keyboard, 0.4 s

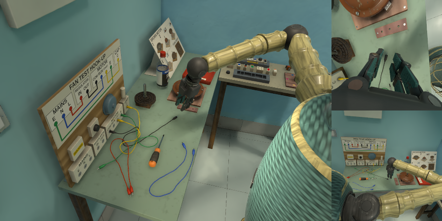R 101 740 926, -18 97 17, 63 25 -74, 28. Camera 835, 2 65 76, 100 -2 0

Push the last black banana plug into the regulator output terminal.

> a31 f32 s13 k4 q1 l7
